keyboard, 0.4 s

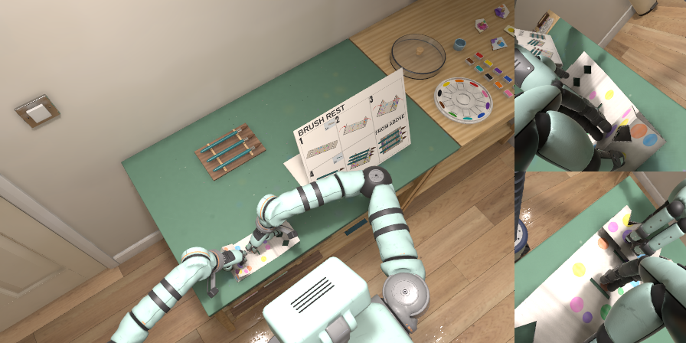R -16 1255 387, 28 94 18, -80 33 -50, 81, tips 13 -11 103, 18 89 104, 4 90 105. L -110 1245 311, 0 100 0, -85 0 -53, 22, tips 13 -22 105, 18 -56 105, 3 -57 106. Base. Camera 1285, -3 89 45, 100 4 0

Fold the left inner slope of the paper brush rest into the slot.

R> x1 L> d1 f2 w1 x2
